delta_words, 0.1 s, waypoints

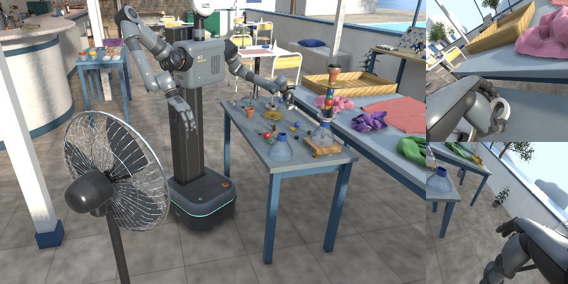R -140 559 1292, 0 100 0, 68 0 -73, 96, tips 17 -13 122, 29 106 123, 6 107 125, -18 107 121. L 528 726 1992, 12 99 -7, -52 1 -85, 44, tips 16 -16 124, 26 -77 125, 6 -77 124, -13 -41 59. Base. Camera 1492, -1 45 89, 100 1 0

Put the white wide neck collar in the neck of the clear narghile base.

R right 0 L left 19 up 10 near 76 cw 11 tipleft 1 close 14t504461488i498520495m500520494r500499498 B500500500
